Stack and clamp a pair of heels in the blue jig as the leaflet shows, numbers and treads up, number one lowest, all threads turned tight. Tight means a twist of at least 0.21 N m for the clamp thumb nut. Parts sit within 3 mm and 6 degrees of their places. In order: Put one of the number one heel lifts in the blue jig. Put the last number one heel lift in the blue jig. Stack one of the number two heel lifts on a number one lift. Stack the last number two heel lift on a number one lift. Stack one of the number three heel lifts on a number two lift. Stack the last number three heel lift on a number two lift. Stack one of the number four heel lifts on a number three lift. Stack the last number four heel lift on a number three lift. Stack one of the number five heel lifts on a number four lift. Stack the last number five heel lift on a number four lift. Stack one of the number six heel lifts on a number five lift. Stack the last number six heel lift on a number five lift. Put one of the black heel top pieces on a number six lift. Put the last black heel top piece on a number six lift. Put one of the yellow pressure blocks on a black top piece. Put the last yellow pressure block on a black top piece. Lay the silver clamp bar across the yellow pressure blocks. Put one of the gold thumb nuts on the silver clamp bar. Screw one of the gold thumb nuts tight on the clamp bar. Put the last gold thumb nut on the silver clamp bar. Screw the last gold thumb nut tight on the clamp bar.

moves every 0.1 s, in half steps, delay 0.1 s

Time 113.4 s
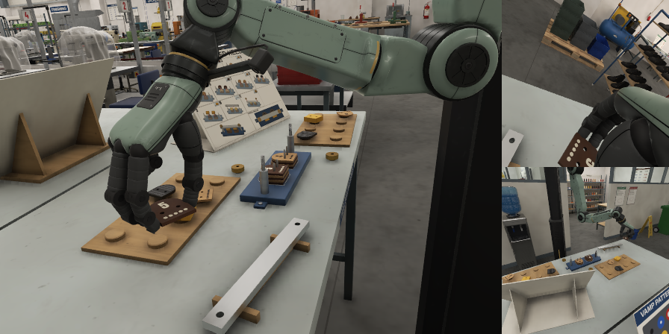C522 R468558363500600500432500427048t519523649i531590650m508589649r487552567e568522392

B485500499
B476500499
B467500500
B459500500
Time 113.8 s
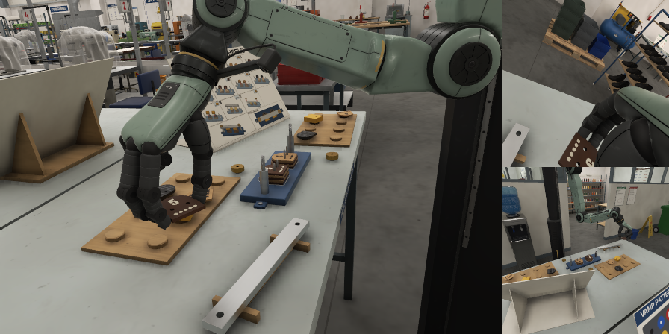C522 R472559367500600501432501427048t519523649i531590650m508589649r487552567e573522397

B453500500
B448500501
B444500501
B442500501
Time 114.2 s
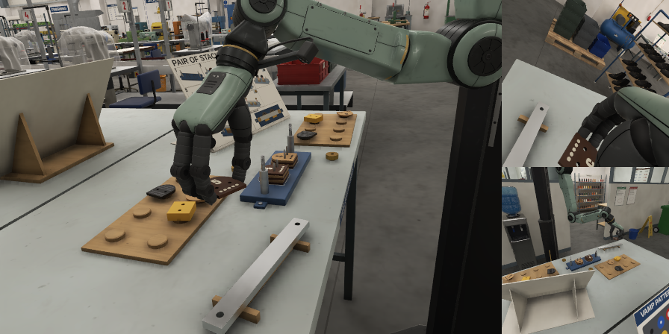C522 R487559382500600500432500427048t519523649i531590650m508589649r487552567e587522411

B440500500
B440500500
B442500500
B446500500
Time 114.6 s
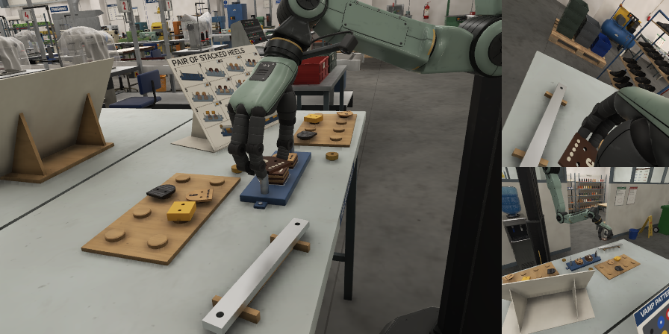C522 R505558401500600500432500427048t519523649i531590650m508589649r487552567e605522430

B450500500
B455500501
B462500501
R498500499 B470500500
